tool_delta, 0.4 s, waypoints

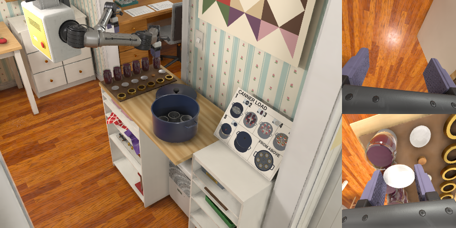R -112 1098 2095, 0 100 0, 51 0 -86, 50. L -452 1059 2428, 0 100 0, 66 0 -76, 94. Base. Camera 2083, 0 62 79, 100 0 0

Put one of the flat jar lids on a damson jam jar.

R526470501499500502495 L500500500 B500500500
